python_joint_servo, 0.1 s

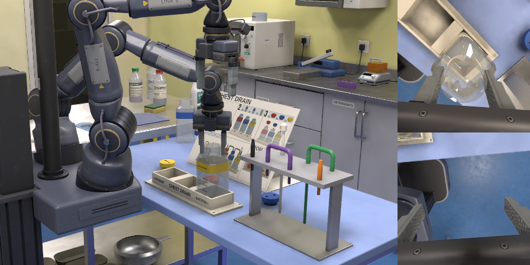R joints 45 -19 10 92 -13 95 -38, 228 -431 1270, 0 0 -100, 0 -100 0, 110. L joints -67 67 -22 63 3 69 92, 387 -235 1030, 8 6 -100, 64 -77 1, 54. Torso joints 588. Base. Camera -694 -1498 1534, 61 75 -26, 78 -63 1
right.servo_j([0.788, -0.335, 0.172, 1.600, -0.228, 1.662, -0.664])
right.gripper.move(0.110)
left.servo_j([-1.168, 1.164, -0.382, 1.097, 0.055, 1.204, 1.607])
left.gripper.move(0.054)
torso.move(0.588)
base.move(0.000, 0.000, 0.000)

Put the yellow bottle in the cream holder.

left.servo_j([-1.164, 1.171, -0.380, 1.086, 0.056, 1.209, 1.605])
left.gripper.move(0.048)
